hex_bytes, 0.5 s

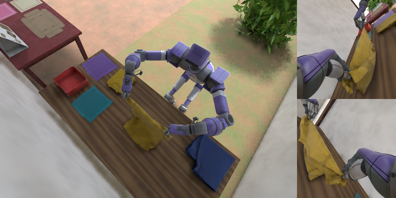R -100 988 506, -15 93 -33, -11 -35 -93, 0, tips 14 42 125, 22 53 126, 1 51 125, -12 47 121. L 190 990 244, -35 93 -13, 93 33 -18, 0, tips 14 -43 126, 23 -54 127, 4 -53 126, -13 -47 122. Base. Camera 1196, 5 89 44, 100 -6 0

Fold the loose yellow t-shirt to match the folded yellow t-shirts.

61CBA368A5D677A8BEFFF8008008008008008008008008008008008004BF588672A03717548FFF800800800800800800800800800800800800800800800
